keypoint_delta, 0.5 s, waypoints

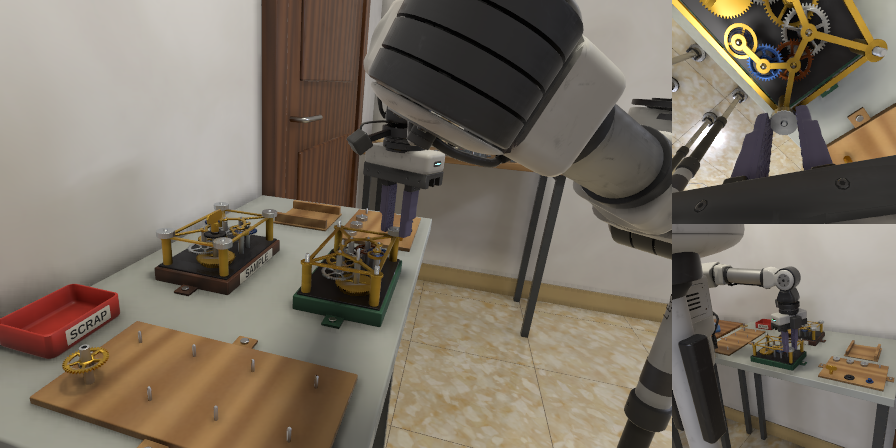R 105 211 615, 0 100 0, -73 0 69, 24. Base. Camera 294, 2 33 94, 100 -6 0

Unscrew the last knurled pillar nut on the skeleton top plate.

R501500501503500545494499456 B500500500
